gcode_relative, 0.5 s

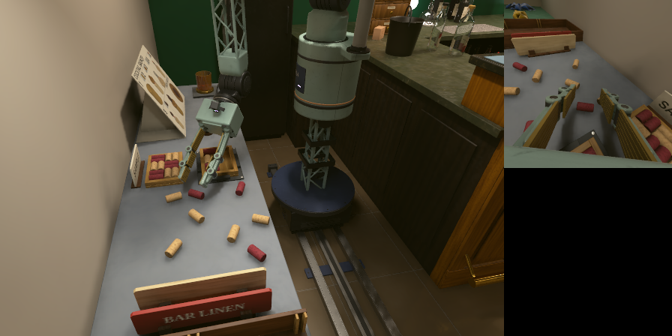R 661 616 75, 48 68 -55, 81 -58 0, 60. Base. Camera 640 1372 625, -16 -80 -58, -98 20 -1

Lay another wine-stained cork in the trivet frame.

G91 G1 X-0.8 Y1.3 Z-18.6
